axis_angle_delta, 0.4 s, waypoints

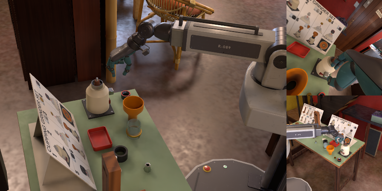R 652 78 202, 0 0 -100, 90 43 0, 30, tips 15 25 122, 24 70 123, 7 70 123, -8 31 78, -18 33 71. Camera 229 1256 1132, 19 -74 -64, -95 -30 6

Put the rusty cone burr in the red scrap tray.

position: 7.8 2.6 1.0; rotation: 0.02 0.01 -1.00 9.4; gripper: 3.1; thumb: 0.0 0.0 0.0; index: 0.0 0.0 0.0; middle: 0.0 0.0 -0.1; ring: 0.0 0.0 0.0; little: 0.0 0.0 0.1
